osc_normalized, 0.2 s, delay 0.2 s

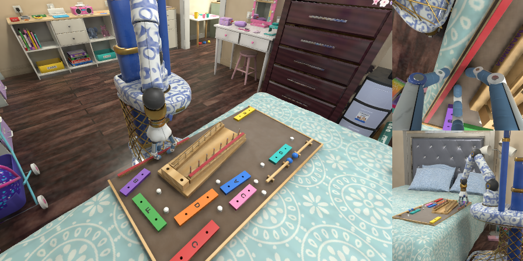R 401 -189 31, 0 0 -100, 100 -2 0, 36, tips 0 -26 147, 22 13 146, -22 13 146. Base. Camera 900 -440 597, -58 51 -64, 65 76 1

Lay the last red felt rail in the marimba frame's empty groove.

[0.000, 0.000, 0.000, 0.000, 0.000, 0.000, 0.94, 0.000, 0.058, -0.015, 0.000, 0.000, 0.000, 0.000, 0.000, 0.000, 0.000, 0.000, 0.000]
